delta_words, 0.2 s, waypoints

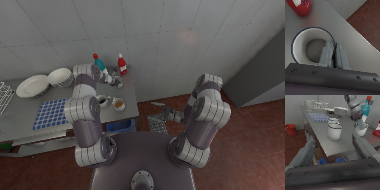R 60 640 300, -96 7 27, 24 -32 92, 94. L -200 701 611, 34 78 53, 75 11 -65, 12. Head 0 56. Camera 772, 0 83 56, 100 0 0

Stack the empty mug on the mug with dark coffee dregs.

R right 0 tipaway 0 L down 1 close 12
